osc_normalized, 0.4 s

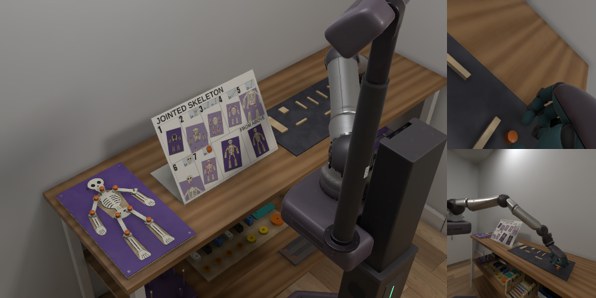R 459 -616 27, 0 1 -100, 15 -99 -1, 13, tips 17 27 106, 18 67 108, 6 44 74, -10 40 66, -21 39 60. Base. Camera -569 975 1364, 57 -49 -66, -65 -76 0

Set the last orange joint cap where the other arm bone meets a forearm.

[0.007, -0.004, -0.078, 0.000, 0.000, 0.000, 0.74, 0.000, 0.000, 0.000, 0.000, 0.000, 0.000, 0.000, 0.000, 0.000, 0.000, 0.000, 0.000, 0.000, 0.000, 0.000, 0.000, 0.000, 0.000]
